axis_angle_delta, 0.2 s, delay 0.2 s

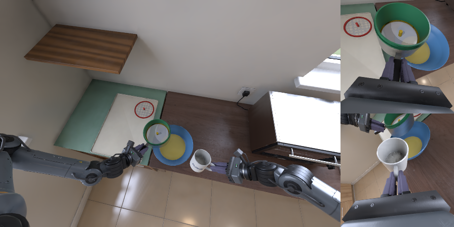R 329 -169 234, -3 73 -69, 91 -27 -32, 10. L 340 202 152, 64 -28 -71, -40 -92 0, 21. Base. Camera 220 16 908, 43 12 -89, 26 -97 0

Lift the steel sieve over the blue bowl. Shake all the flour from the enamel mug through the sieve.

right position: -1.6 5.0 3.6; rotation: 0.32 0.87 0.36 11.6; gripper: 0.0
left position: -0.7 -6.7 -0.5; rotation: -0.03 -0.04 -1.00 16.0; gripper: 0.0
